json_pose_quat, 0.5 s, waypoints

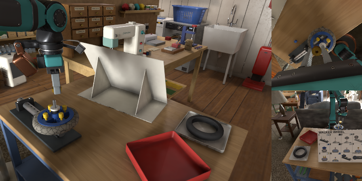R 397 270 187, 0 -1 -100, -5 -100 1, 31. Camera 337 -352 488, 45 77 -45, 88 -47 7
{"arm": {"position": [0.397, 0.270, 0.187], "rotation": [0.003, 1.000, -0.024, -0.001], "gripper": 0.031}}

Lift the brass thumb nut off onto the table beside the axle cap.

{"arm": {"position": [0.439, 0.332, 0.139], "rotation": [0.003, 0.815, -0.579, 0.001], "gripper": 0.000}}
